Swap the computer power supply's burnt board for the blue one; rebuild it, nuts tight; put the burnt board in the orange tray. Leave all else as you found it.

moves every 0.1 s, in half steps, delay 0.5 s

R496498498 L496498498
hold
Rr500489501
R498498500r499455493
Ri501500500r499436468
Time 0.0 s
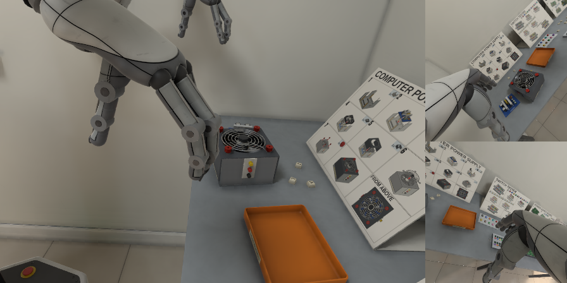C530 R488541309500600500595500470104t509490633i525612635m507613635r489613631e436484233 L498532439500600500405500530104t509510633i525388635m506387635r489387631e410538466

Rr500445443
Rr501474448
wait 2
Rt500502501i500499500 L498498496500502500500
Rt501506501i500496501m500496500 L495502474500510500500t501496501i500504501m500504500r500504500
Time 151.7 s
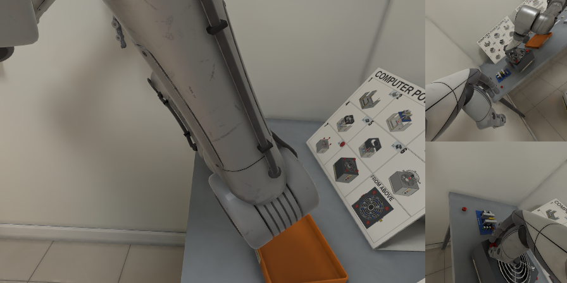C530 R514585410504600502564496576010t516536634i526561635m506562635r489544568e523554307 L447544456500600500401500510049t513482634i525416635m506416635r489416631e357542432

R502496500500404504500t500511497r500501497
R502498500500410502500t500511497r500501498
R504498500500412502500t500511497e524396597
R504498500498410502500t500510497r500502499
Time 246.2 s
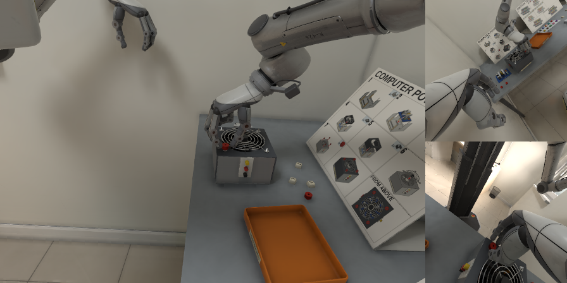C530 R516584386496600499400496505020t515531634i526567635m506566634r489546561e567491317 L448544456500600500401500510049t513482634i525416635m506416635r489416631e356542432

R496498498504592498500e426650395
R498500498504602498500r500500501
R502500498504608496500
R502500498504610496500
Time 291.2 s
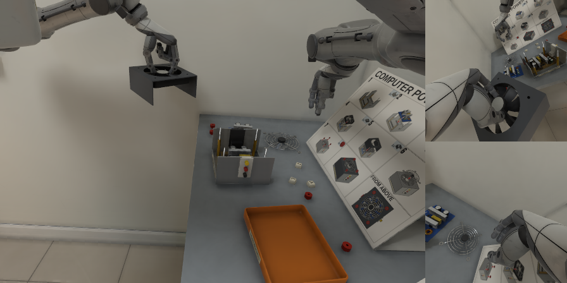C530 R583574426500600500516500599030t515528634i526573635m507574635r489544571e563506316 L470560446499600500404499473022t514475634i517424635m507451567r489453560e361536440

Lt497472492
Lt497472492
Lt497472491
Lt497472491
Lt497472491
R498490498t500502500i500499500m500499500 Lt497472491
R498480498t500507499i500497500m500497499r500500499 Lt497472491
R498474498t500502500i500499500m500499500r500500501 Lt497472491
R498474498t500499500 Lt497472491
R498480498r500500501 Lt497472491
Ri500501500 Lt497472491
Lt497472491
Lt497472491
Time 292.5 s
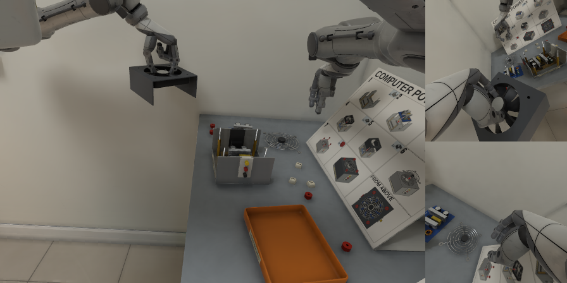C530 R583572426500600500516500599027t515530634i526572635m507573635r489544571e563505316 L470560446499600500404499473022t514475634i517424635m507451567r489453560e361536440

Lt497472491
Lt497472491
Lt497472491
R496498500 Lt497472491
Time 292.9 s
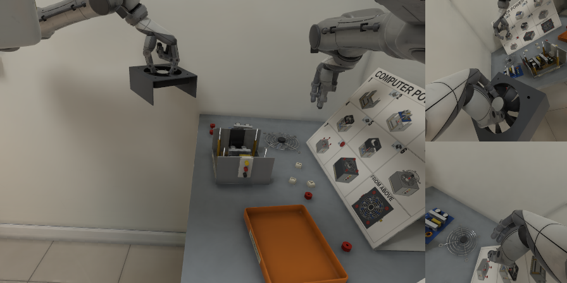C530 R583569426500600500516500599028t515529634i526573635m507572635r489544572e564503315 L470560446499600500404499473022t514475634i517424635m507451567r489453560e361536440

Lt496472491
Lt496472491
Lt496472491
Lt496472491
Lt496472491
Re488528506 Lt496472491
R498496498e474560507 Lt496472491
Re464574511 Lt496472491i504528490
Re459574516 Lt496472491
Re453572522 Lt496472491
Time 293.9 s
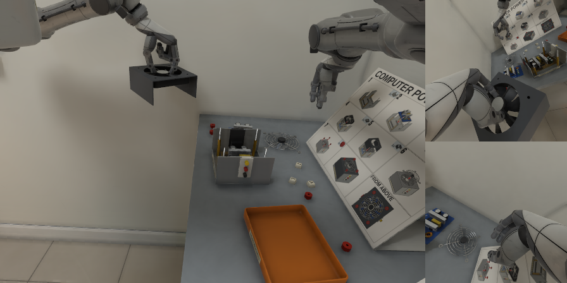C530 R583569426500600500516500599028t515529634i526573635m507572635r489544572e564503315 L470560446499600500404500473022t514475634i517424635m507451567r489453560e361536440

Re449570530 Lt496472491i501527491
Re445564536 Lt496472491
Re442558542 Lt496472491
Re438552548 Lt496471491
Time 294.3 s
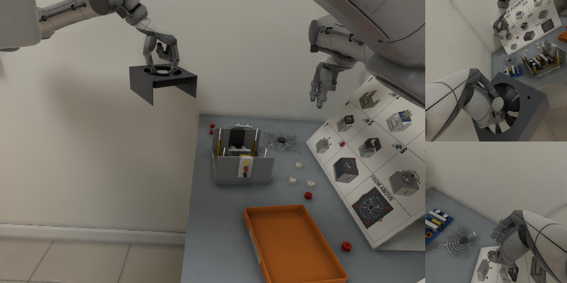C530 R583568426500600500516500599028t515529634i526573635m507572635r489544572e560513315 L470560446500600500404500473022t514475634i518424635m507451567r489453560e361536440

Re436544553 Lt496471491
Re446532550 Lt496471492
Lt496471492
R498498498 Lt496471491
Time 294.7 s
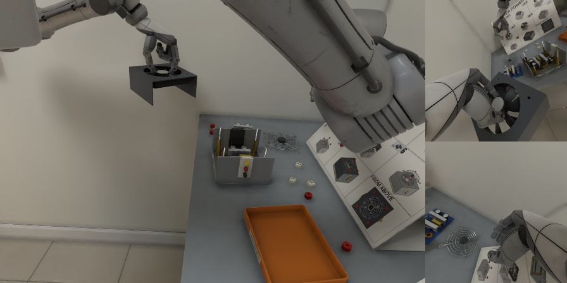C530 R583568426500600501516499599028t515529634i526573635m507572635r489544572e550528320 L470560446499600500404499473022t514476634i517424635m507451567r489453560e362536440

Lt496471491
Lt496471491
Lt496471491
Lt496471491
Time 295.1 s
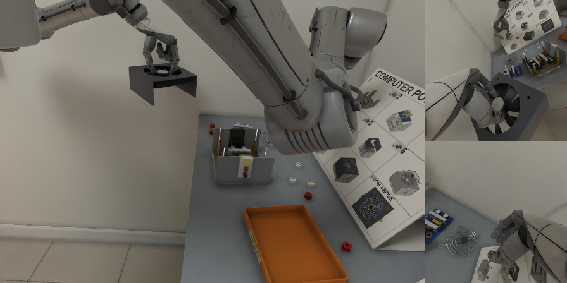C530 R583569426499600501516499599028t515529634i526573635m507572635r489544572e537537328 L470560446499600500404499473022t514476634i517424635m507451567r489453560e362536440

R488500490 Lt496471491
R473504477500498500500 Lt496471491
R452508458500494500500 Lt496471491
R434512443500492500500 Lt495471491
R423516435500492502500e460548440 Lt495471491
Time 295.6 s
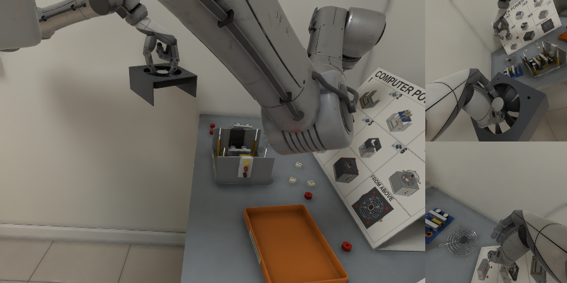C530 R583569426500600500516500599028t515529634i526573635m507572635r489544572e537538329 L470560446500600500404500473022t514476634i517424635m507451567r489453560e362536440

R419518431500492502500e456548438 Lt495471491
R419520431500492502500e457544436 Lt495471491
R417520431498492502500e457538434 Lt495471491
R417518431498490502500e457532434 Lt495471491
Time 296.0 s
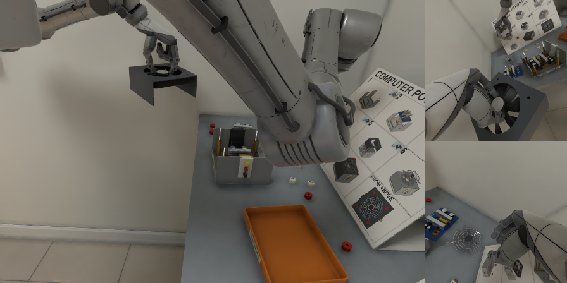C530 R578570422501600500514500599028t515529634i526573635m507572635r489544572e534542324 L470560447500600500404499473022t514476634i517424635m507451567r489453560e362536440

R417518429498490502500 Lt495471491
R419520431498492502500 Lt495471491
R419520431498492502500 Lt495471491
R426516437500492502500 Lt495471491
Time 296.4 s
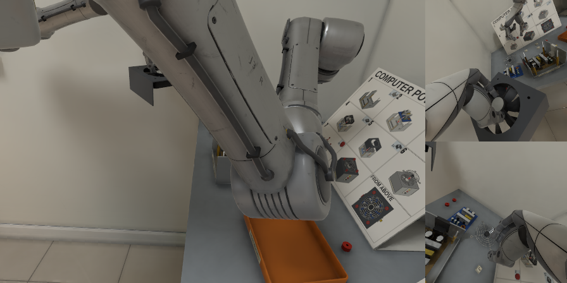C530 R562573408501600501509499600028t515529634i526573635m507572635r489544572e525553309 L470560446500600500404500473022t514476634i517424635m507451567r489453560e362536440

R436514445500492502500 Lt495471491
R452512458 Lt495471491
R467508471498496500500e475506479 Lt494471491i504528491
R481504483 Lt494471491
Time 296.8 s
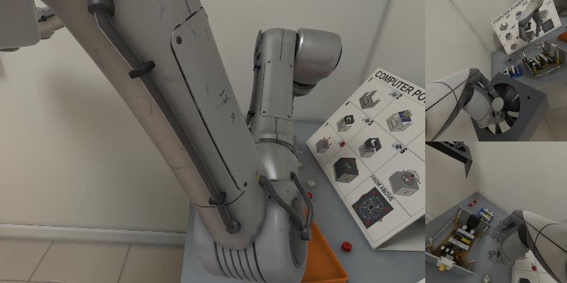C530 R545577394501600500503499600028t515529634i526573635m507572635r489544572e515559295 L470560446500600500404500473022t514476634i517424635m507451567r489453560e362536440

R490502492 Lt494471491
R496500496 Lt494471491i503527491
Lt495471491
Lt494471491
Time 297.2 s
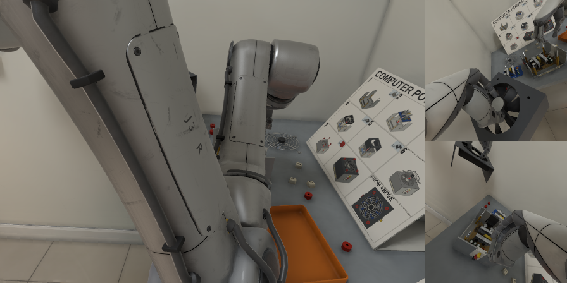C530 R531581383500600501498499600028t515529634i526573635m507572635r489544572e505562281 L470560446500600500404500473022t514476634i517424635m507451567r489453560e362536440

Lt494471491
Lt494471491
Lt495471491
Lt495471491
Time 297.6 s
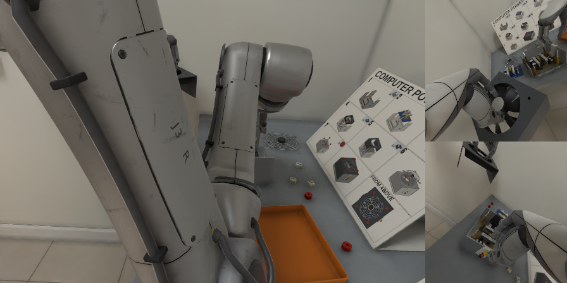C530 R529581381501600500497500600028t515529634i526573635m507572635r489544572e504563281 L470560447500600500404500473022t514476634i518425635m507451567r489453560e362536440

Lt495471491
Lt495471491
Lt495471491
Lt495471491
Lt495471491
Lt495471491
Lt495471491
Lt495471491
Lt495471491
R500510496500498500500 Lt495471491
R500528492500496500500 Lt496471491
R500538492 Lt496471491
R500538494502498500500 Lt496471491
R500536496 Lt496471491
R498532496 Lt496471491
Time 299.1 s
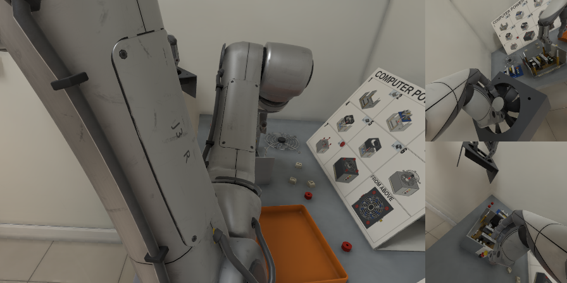C530 R529581381500600500497500600028t515529634i526573635m507572635r489544572e504563281 L470560446500600500404500473022t514476634i519424635m507451567r489453560e362536440

R498530498500500500500 Lt496471491
R498526498 Lt496471491
R500518498 Lt496471491
Lt496471491
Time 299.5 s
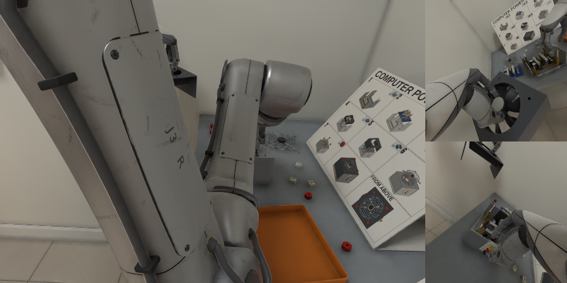C530 R529589380500600500494500600028t515529634i526573635m507572635r489544572e503563278 L470560446500600500404500473022t514476634i519424635m507451567r489453560e362536440

R498500498 Lt496471491
Lt496471491
Lt496471491
Rt501504500i500496500m500496500 Lt497471491
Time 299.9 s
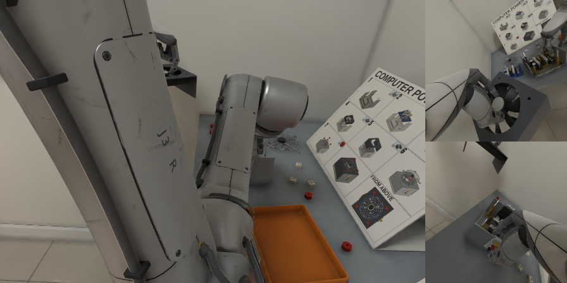C530 R529595380500600500494500600028t515529634i526573635m507572635r489544572e501563277 L470560446500600500404500473022t514476634i519424635m507451567r489453560e362536440

Rm500495500 Lt497471491
Rt501504500i500495500m500495500 Lt497471491
Rt501503500i500495500m500495500 Lt497471491
Rt500503500i500495500m500495500 Lt497471491
Rt500503500i500495500m500499500 Lt497471491
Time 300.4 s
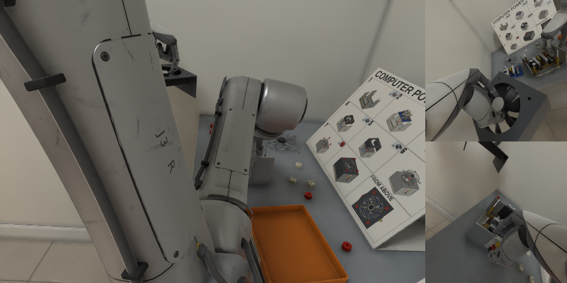C530 R529596380500600500494500600028t515529634i526573635m507572635r489544572e500563277 L470560446500600500404500473022t514476634i519424635m507451567r489453560e362536440

Rt500501501i499500500 Lt497471491
Rt500505498i499497498m500496498r500500499 Lt497471491
Rt501513495i499493497m500492496r500500497 Lt497471491
Rt502520492i499489496m499488495 Lt497471491
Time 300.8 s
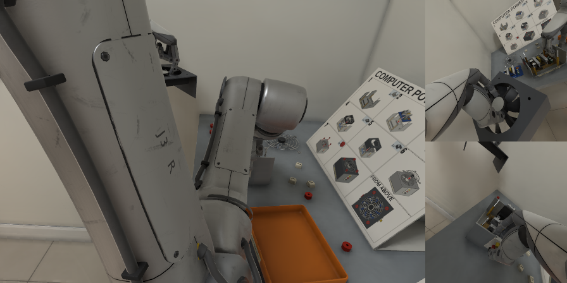C530 R529596380500600500494500600018t516533634i526567635m507567635r489544572e500563277 L470560446500600500404500473022t514476634i519424635m507451567r489453560e362536440

R500486498t502519494r500500497 Lt497471491
R500468498t501518494r500500497 Lt497471491
R500454498t501518494i498490497r500500497 Lt497471491
R500448498t501518494m500490496r500500497 Lt498471491
R500446498t501518494r500500497e515498515 Lt498471491
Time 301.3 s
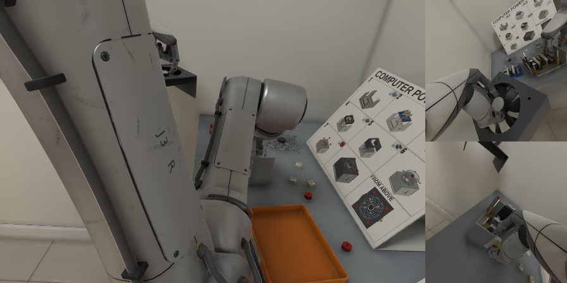C530 R529596380500600500494500600014t516536633i526565635m507566635r489544570e500563277 L470560446500600500404500473022t514476634i519424635m507451567r489453560e362536440

R500446498t501519494r500501497e517498517 Lt498471491
R506444494t501519494r500501497e525494515 Lt498471491
R516438489t501519494r500501497e534490511 Lt498471491
R543452476t501519493r500501498 Lt498471491
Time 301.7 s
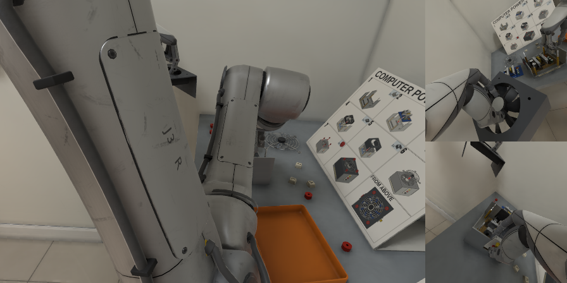C530 R529589380500600500494500600013t516536634i526565635m506565635r489544566e502563277 L470560447500600500404500473022t514476634i519424635m507451567r489453560e362536440

R574474459t501519493 Lt498471491
R594490446t501519493r500502499 Lt498471492
R600496442t501519494e544470462 Lt498471492
R600498444t501519494e539470468 Lt498471491
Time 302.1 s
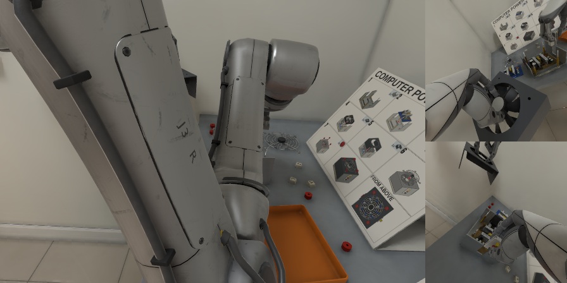C530 R530578380500600500495500600013t516536634i526565635m507565635r489545562e506562279 L470560447500600500404500473022t514476634i519424635m507451567r489453560e362536441

R598500446t501519494e539468472 Lt498471491
R596504446t501519493e539468474 Lt498471491
R596512446t501519493e535472477 Lt498472491
R576538457t501519493e517486487 Lt498472491
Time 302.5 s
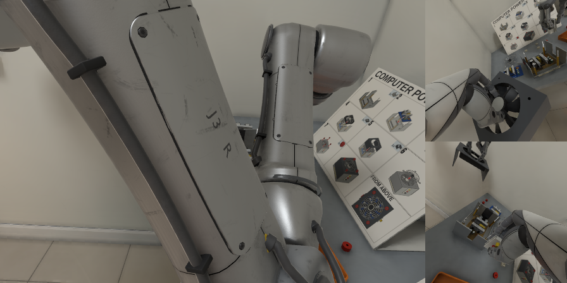C530 R546573371500600500494500600013t516536634i526565635m507565635r489546561e515557275 L470560446500600500404500473022t514476634i519424635m507451567r489453560e362536441

R547572474t501519493e496502498 Lt499471491
R521588487t501519493e482514505 Lt499472492
R504584494t501519493e478516509 Lt499472492
R496566498t501519493e480516511 Lt499472492
